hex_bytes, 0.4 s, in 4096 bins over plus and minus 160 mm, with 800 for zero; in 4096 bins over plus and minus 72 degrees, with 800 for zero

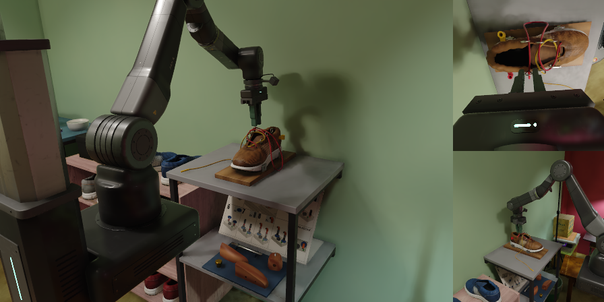R 100 297 1218, 7 100 -5, -58 0 -81, 17. Base. Camera 1253, -1 32 95, 100 3 0

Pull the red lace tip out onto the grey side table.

6E87F98267FC89B7FFD8A800800800
